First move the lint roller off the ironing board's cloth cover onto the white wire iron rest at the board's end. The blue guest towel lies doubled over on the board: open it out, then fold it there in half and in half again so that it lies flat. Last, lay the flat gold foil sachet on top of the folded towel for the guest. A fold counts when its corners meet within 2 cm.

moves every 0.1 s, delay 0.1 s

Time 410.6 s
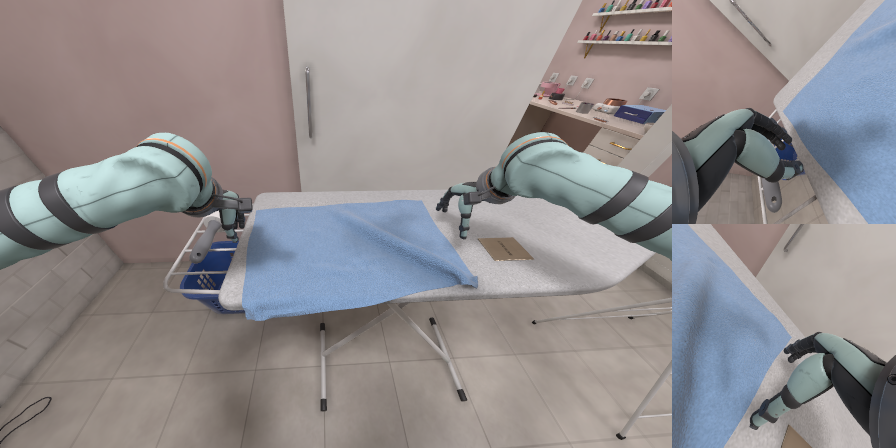C540 R565577350500600500488500599081t512489603i518589604m503585605e617545271 L449575336500600500513500401027t513481604i518441605m504441605e389545274

Rt500505501i500495501m500492500
R499499499t500511502i500489501m500489500 L501499499
R499500499t500513501i500488501m500489500 L502501500500499500500
R498501499501500500500t500513500i500489500m500489500 L503503500
R497501500t500510500i500489500m500488500 L503503500501499500500
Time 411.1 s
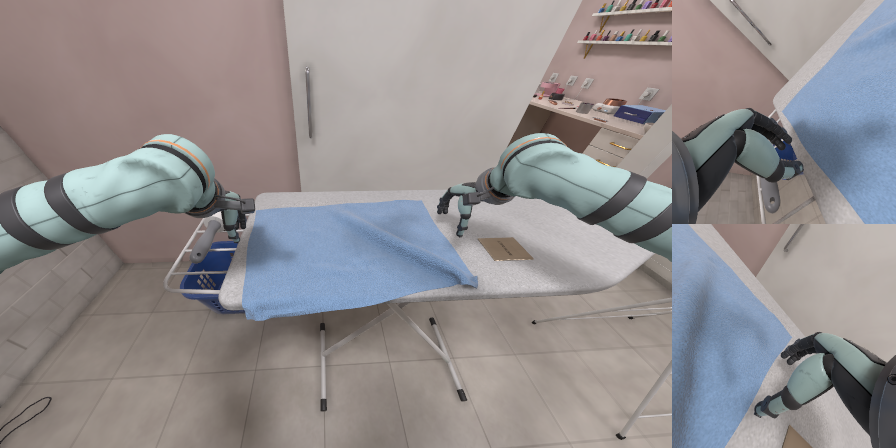C540 R564578350500600500488500599064t513501605i518577606m503577606e616545272 L450576336500600500514500401027t513481604i518441605m504441605e390545274

R497501500t500511500i500490500m500488500 L503503500
R497501499t500512500i500489500m500489500 L503503500
R497502499t500511500i500495500m500494500 L504503500500499500500
R497502499t500503500i500494500m500496500 L504503500
R498501499t500503500 L503503501
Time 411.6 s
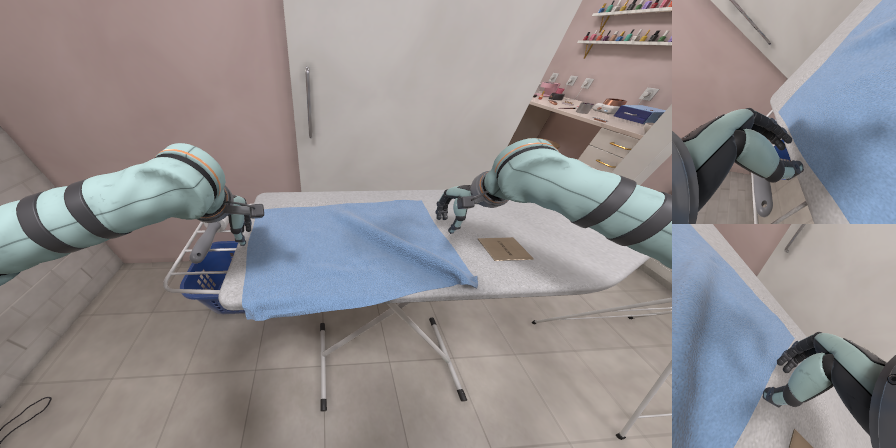C540 R563579351500600501488499599033t513517605i518563606m504561606e616546272 L452578337500600501515501401027t513481604i518441605m504441605e391546276

R498501499t500505499i500494499m500496499 L503503501
R497501500t500502500i500499500m500499500 L504503500501499500500
R497501500 L504503500
R497501499501501500500t500499500i500501500m500501500 L503503500
R498502499 L502503500500499500500e504508503
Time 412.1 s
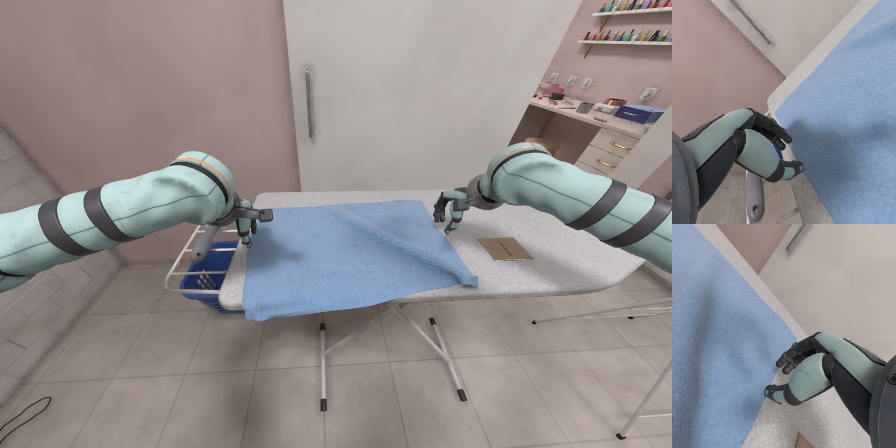C540 R562581351500600501489499599028t513519605i518559606m504559605e615547273 L454581338500600501516501401027t513481604i518441605m504441605e393548277

R499502499 L501503499
R499502499 L500503499
R499503499 L500503499
R499503499 L500503499
R500503499 L500504498
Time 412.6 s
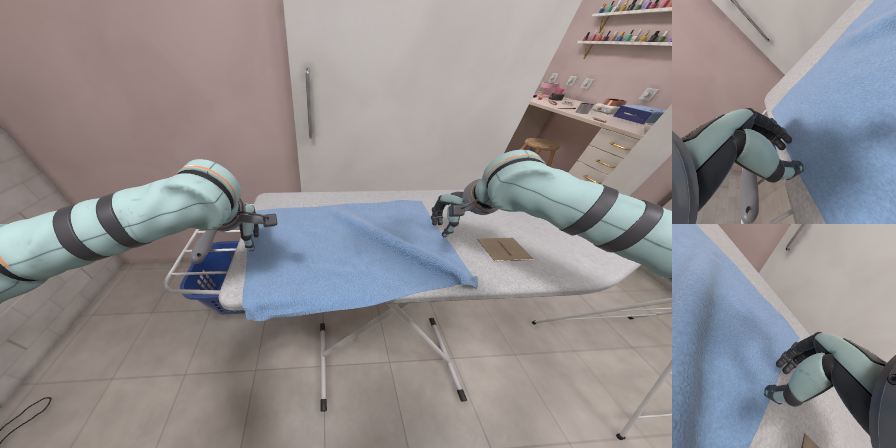C540 R561584351500600502489498599028t513519604i518559605m504559605e615549273 L455584338500600501517501401027t513481604i518441605m504441605e394551278

R500504499 L499505498
R500506499 L499506499
R500507499 L500507499
R500506499 L500507499
R500504499 L499504499
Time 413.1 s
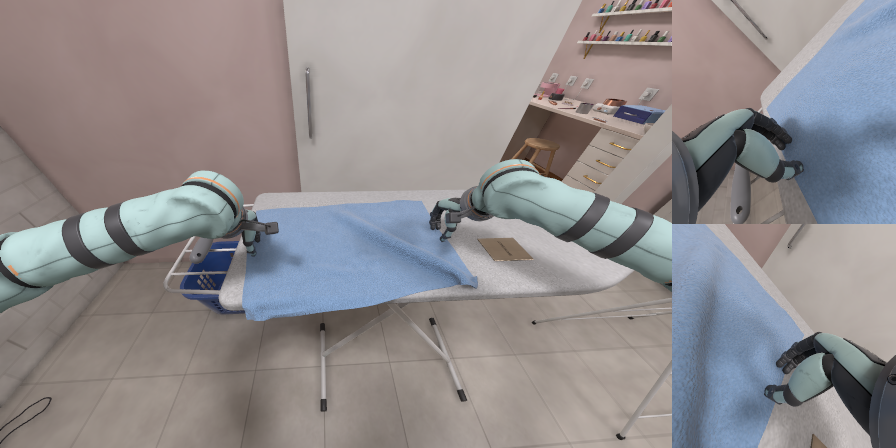C540 R561588351500600501489498599028t513519604i518559605m504559605e616550273 L455588338500600501517501401027t513481604i518441605m504441605e393553278

hold
hold
R499501499t500502500i500497500m500497500 L500500499t500497500i500503500m500503500
Rt500505500i500495500m500495500 Lt500495500i500505500m500505500
Li500505500m500505500
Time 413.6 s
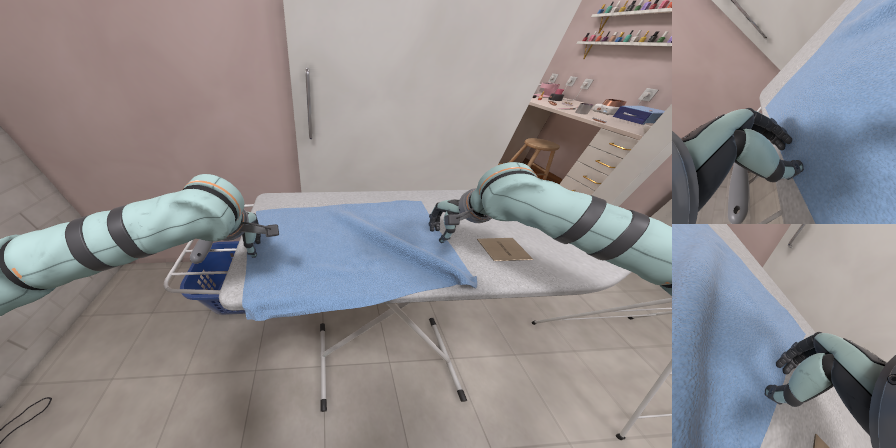C540 R561588351500600502489498599026t512520604i518558605m504558605e615551273 L455588338500600501517501401025t513480604i518442605m504442605e393553278

Ri500495500m500495500 Lt500495500i500505500m500505500
R500501500t501505500i500495500m500495500 Lt500496500i500505500m500505500
Rt501506500i500495500m500495500 Lt500495500i500505500m500505500
Rt501501500i500495500m500495500 Lt500495500i500506500m500506500
Ri500495500m500495500 Lt500494500i500506500m500506500
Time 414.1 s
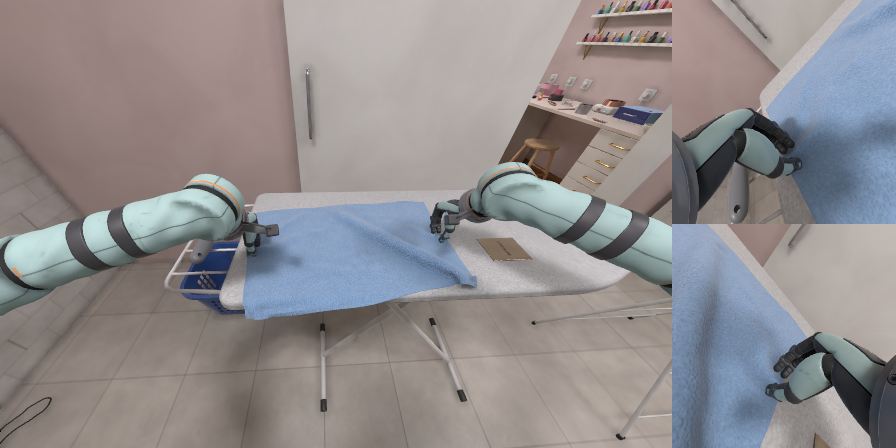C540 R561588351500600501489499599017t512521605i518550605m504551605e615551274 L455588339500600501517501401014t513476605i518450606m504449606e393553278

Ri500494500m500495500 Lt500493500i500506500m500506500
R500501500i500494500m500494500 Lt500494499i500506499m500506499
Ri500494499m500494499 Lt500497499i500506499m500506500
Ri500493498m500494499 Li500505499m500506500
Rm500494500 Lt500499499i500504499m500505500
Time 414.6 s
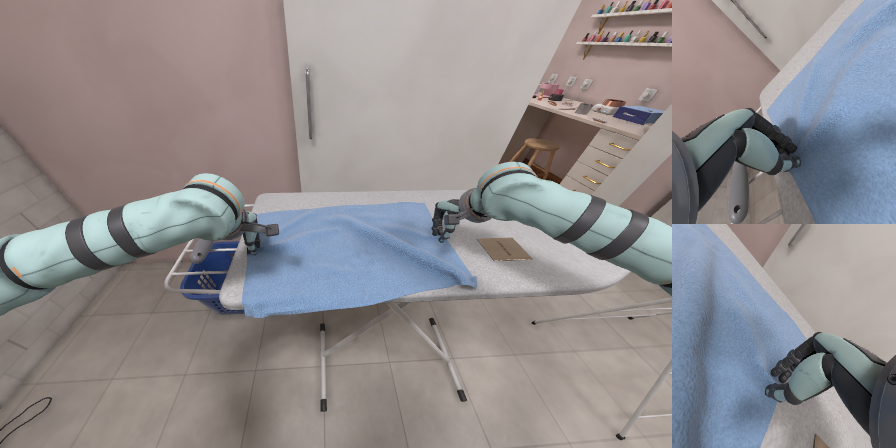C540 R561588352500600501489499599009t512520605i518541605m504542605e615551274 L455588339500600501517501401001t513473605i518459605m504458606e393553278

Lt500491498i499503499m500502499
Rt501513497i499497498m500498498 Lt502480494i498509496m500505497
Rt503524493i498491495m500496496 Lt503472488i498515492m501507495
Rt504530488i498486493m501494495 Lt503471487i498517491m501508495
R500497500 L500498499
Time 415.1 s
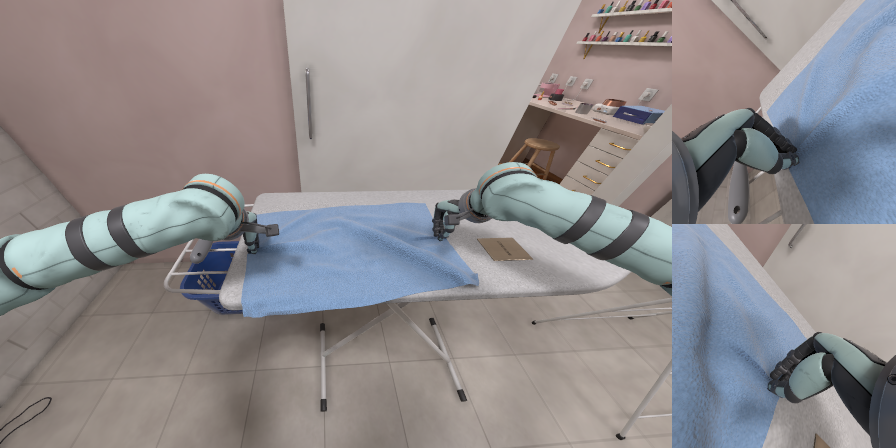C540 R561588351500600501489499599000t512528604i518537604m504538603e615551274 L455588338500600501517501401000t513470605i517460605m506460605e393553278

R500494500t503524490 L500494500
R501487499t504525489i498485491m499493497 L499488500
R501481498 L499482499
R500479498t504525489 L499479498
R500481498t504525489 L499480499
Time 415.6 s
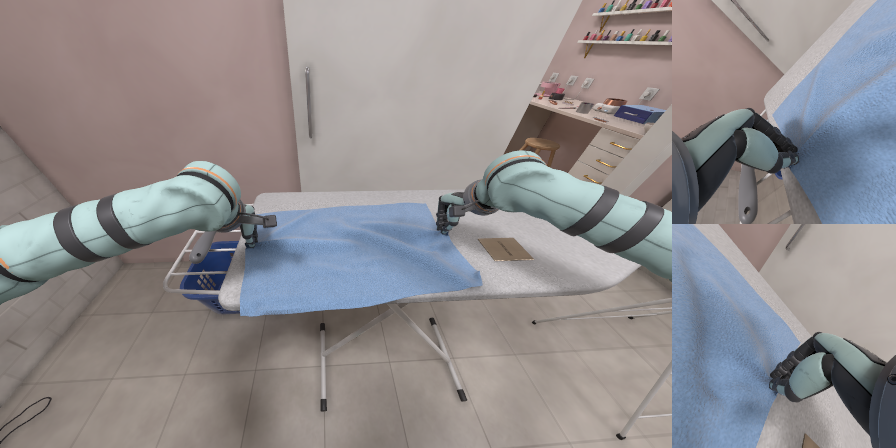C540 R562583351500600502489498599000t512529603i517538604m503537604e615548273 L454583338500600501517501401000t513469605i518460605m506460605e393551278

R500485499m502493497 L499485500
R500491499 L499491500
R499495499
Rt504525489m502493496 L500497499
hold
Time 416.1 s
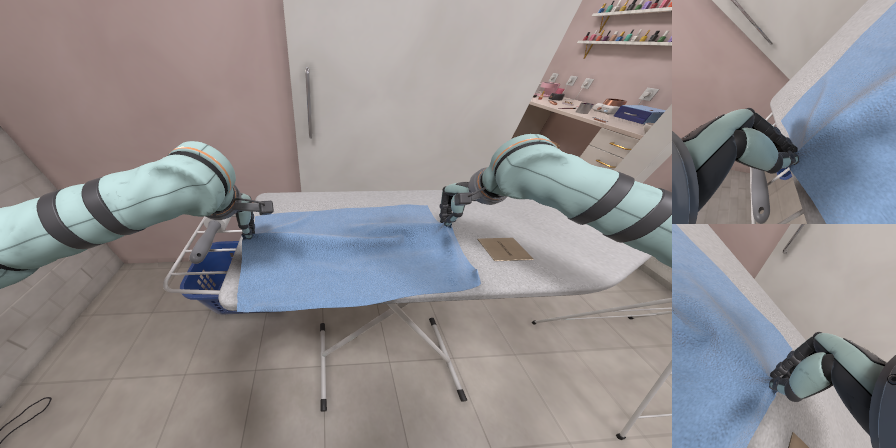C540 R562577351500600502489498599000t512529603i517538604m503537604e615546273 L454578339500600501517501401000t513469605i518460605m506460605e394547278

hold
hold
Ri497483491
hold
hold
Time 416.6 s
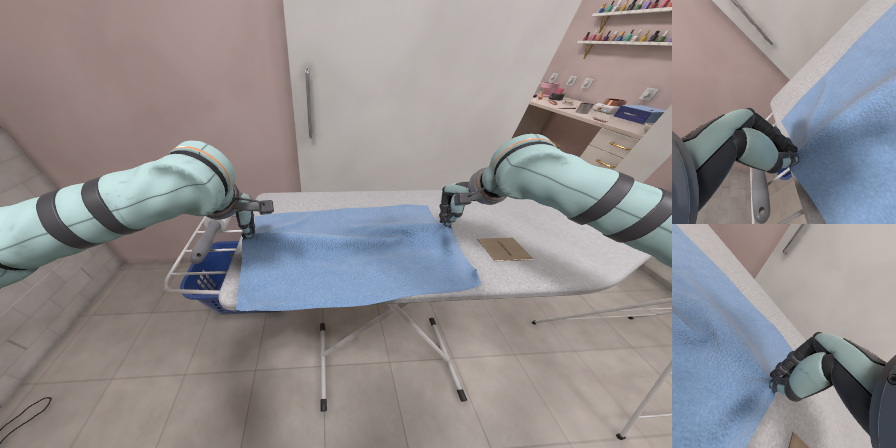C540 R562578351500600502489498599000t512529604i518538604m503537604e615546273 L454577339500600501517501401000t513469605i518460605m506460605e394547278

Rt504526489m502492496
hold
R500496499 L499497499
R500492500t504526488m502492495 L499492501500501500500
R501484501 L500484503
